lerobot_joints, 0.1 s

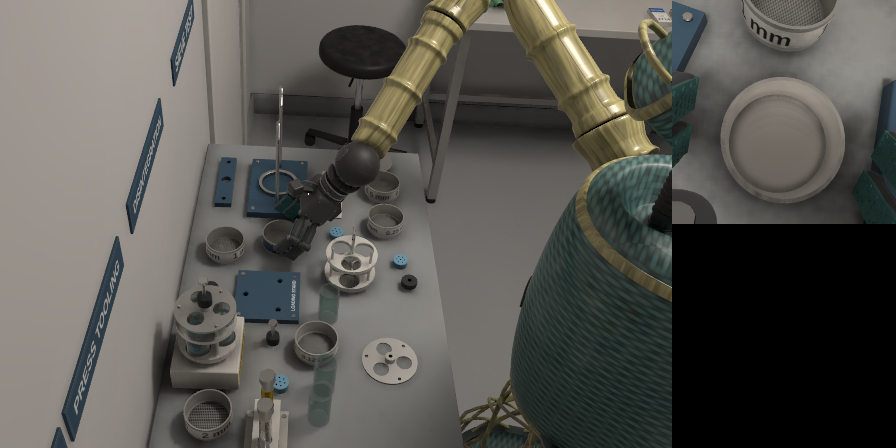R joints 127 28 44 125 56 37 86, 697 -1 835, 53 30 -80, 49 -87 0, 112. Torso joints 498. Camera 187 951 1868, 28 -68 -68, -90 -44 7
{"j1.pos": 126.8, "j2.pos": 27.5, "j3.pos": 44.3, "j4.pos": 124.9, "j5.pos": 56.3, "j6.pos": 36.7, "j7.pos": 86.3, "grip.pos": 100, "t1.pos": 497.6}

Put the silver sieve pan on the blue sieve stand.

{"j1.pos": 126.8, "j2.pos": 27.5, "j3.pos": 44.3, "j4.pos": 124.9, "j5.pos": 56.3, "j6.pos": 36.6, "j7.pos": 86.2, "grip.pos": 64, "t1.pos": 497.6}
